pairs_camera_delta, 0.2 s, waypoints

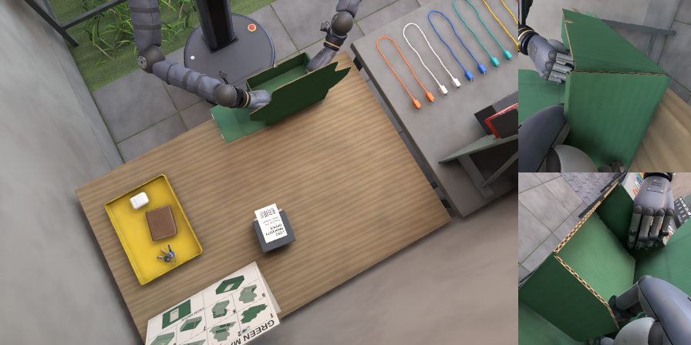R 12 -241 1206, 15 32 93, 91 -42 0, 0, tips 19 42 123, 23 55 126, 5 52 124, -13 49 122, -27 49 109. L 228 -332 1206, 24 74 63, 92 -39 11, 4, tips 24 -40 123, 22 -58 125, 4 -59 124, -12 -60 122, -27 -61 109. Base. Camera 1174, 0 -15 -99

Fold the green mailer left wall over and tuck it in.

R: position x=-2 y=+4 z=+12 rotation rx=+0.3 ry=-2.0 rz=+0.5 thumb thumb_x=+0 thumb_y=+26 thumb_z=-13 index index_x=-3 index_y=-17 index_z=-8 middle middle_x=+0 middle_y=-6 middle_z=-3 ring ring_x=+1 ring_y=-5 ring_z=-2 little little_x=+0 little_y=+0 little_z=+0 | L: position x=+0 y=-2 z=+26 rotation rx=-1.5 ry=-5.2 rz=-1.2 grip=-3 thumb thumb_x=-4 thumb_y=-25 thumb_z=-12 index index_x=-2 index_y=+15 index_z=-6 middle middle_x=+0 middle_y=+5 middle_z=-2 ring ring_x=+0 ring_y=+3 ring_z=-1 little little_x=+0 little_y=+1 little_z=+0 | base forward=+0 left=+0 turn_left=+0.0
